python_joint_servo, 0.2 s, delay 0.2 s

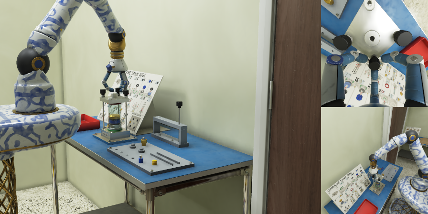R joints -4 30 26 104 -17 50 -64, 474 187 191, 0 0 -100, -20 98 0, 34, tips 0 -25 132, 22 12 132, -22 13 132. Torso joints 582. Base. Camera -327 -1491 472, 51 84 -19, 85 -52 0
arm.servo_j([-0.078, 0.523, 0.446, 1.816, -0.289, 0.867, -1.112])
arm.gripper.move(0.034)
arm.move_thumb(0.000, -0.025, 0.132)
arm.move_index(0.022, 0.012, 0.132)
arm.move_middle(-0.022, 0.013, 0.132)
torso.move(0.582)
base.move(0.000, 0.000, 0.000)

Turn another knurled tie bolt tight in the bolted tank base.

arm.servo_j([0.039, 0.556, 0.605, 1.817, -0.399, 0.891, -1.712])
arm.move_middle(-0.022, 0.013, 0.133)
